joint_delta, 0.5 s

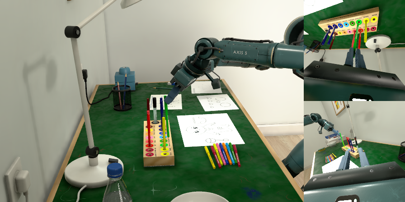R joints 30 54 -32 104 -48 29 -68, 539 -164 178, 54 84 0, 84 -54 -1, 26. L joints 110 50 -106 87 94 -55 14, 625 252 198, 55 -23 -80, 40 92 1, 8. Torso joints 266. Base. Camera 624 1404 594, 5 -94 -33, -100 -3 -4

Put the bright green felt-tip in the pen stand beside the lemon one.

L486517501509487534511492 B500500500
